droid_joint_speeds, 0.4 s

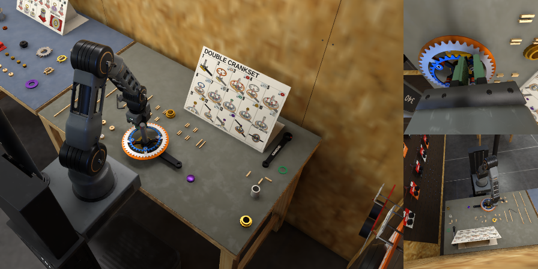R joints -13 25 131 0 24 -84, 386 76 75, 0 0 -100, 99 11 0, 14. Torso joints 584. Base. Camera -302 -723 1273, 51 36 -78, 58 -82 0

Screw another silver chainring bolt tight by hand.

[0.00, 0.00, 0.00, 0.00, 0.01, -0.03, 1.00, 0.000, 0.000, 0.000, 0.000]
